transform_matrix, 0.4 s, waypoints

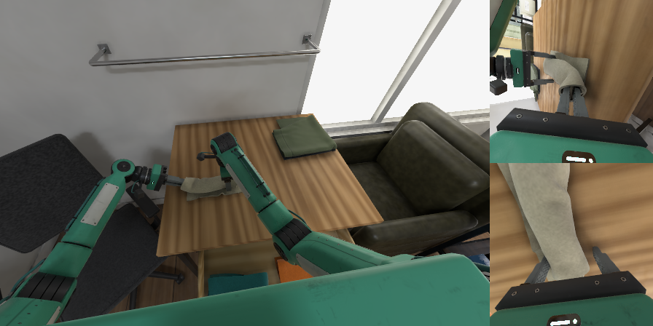R 619 -10 818, 3 0 -100, 100 0 3, 84. L 612 175 841, 0 -86 -51, 2 51 -86, 9. Base. Head -9 49. Camera 133 -10 1476, 65 -10 -75, -15 -99 0
right matrix: 0.004 1.000 0.028 0.619 1.000 -0.004 -0.001 -0.010 -0.001 0.028 -1.000 0.818; gripper: 0.084
left matrix: -1.000 0.023 0.005 0.612 0.008 0.513 -0.858 0.175 -0.022 -0.858 -0.513 0.841; gripper: 0.009
base: 0.000 0.000 0.000
head: -0.149 0.851

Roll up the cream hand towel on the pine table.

right matrix: 0.004 1.000 0.030 0.619 1.000 -0.004 -0.001 -0.010 -0.001 0.030 -1.000 0.817
left matrix: -1.000 0.023 0.004 0.612 0.008 0.513 -0.858 0.162 -0.022 -0.858 -0.513 0.836
head: -0.133 0.835
